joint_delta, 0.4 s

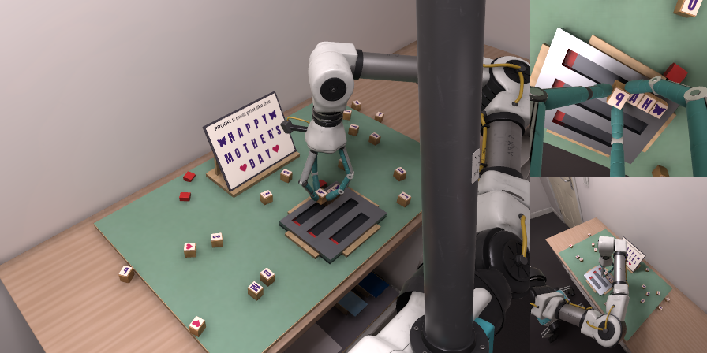R joints 143 63 -111 113 -70 96 -42, 479 -249 65, -1 -1 -100, 0 -100 1, 20, tips 0 -15 197, 15 6 198, -17 8 198. Torso joints 154. Base. Camera 11 351 780, 55 -51 -66, -68 -73 0

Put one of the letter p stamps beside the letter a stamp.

R501490475508486487511485t500504499i487497496m514497496 T497 B500500500
